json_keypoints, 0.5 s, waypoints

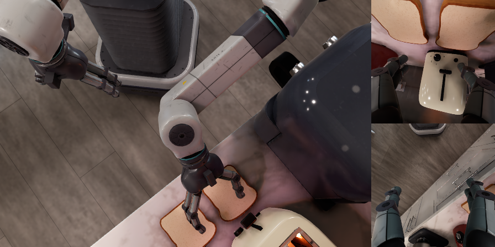R 564 42 222, 0 0 -100, 0 100 0, 126, tips 0 -75 146, 12 74 147, -12 74 147. L 774 353 87, 61 43 -67, -67 74 -13, 99, tips 0 59 146, 12 -58 147, -12 -58 147. Camera 771 284 871, -22 -3 -97, -11 99 -1
{"right": {"points": [563.9, 42.3, 342.4, 563.7, -31.0, 222.6, 563.5, 115.1, 222.3], "thumb": [0.0, -74.9, 145.6], "index": [11.5, 73.6, 146.7], "middle": [-11.5, 73.6, 146.7]}, "left": {"points": [701.2, 301.2, 167.6, 734.2, 396.4, 79.3, 813.4, 308.9, 94.9], "thumb": [0.0, 58.6, 145.6], "index": [11.5, -57.5, 147.0], "middle": [-11.5, -57.5, 147.0]}}

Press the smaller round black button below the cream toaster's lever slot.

{"right": {"points": [563.7, 42.2, 342.4, 563.6, -31.0, 222.5, 563.5, 115.1, 222.3]}, "left": {"points": [720.1, 323.7, 138.3, 753.5, 419.7, 51.0, 832.8, 331.9, 66.3], "thumb": [0.0, 58.1, 145.2], "index": [11.5, -57.8, 147.0], "middle": [-11.5, -57.8, 146.9]}}
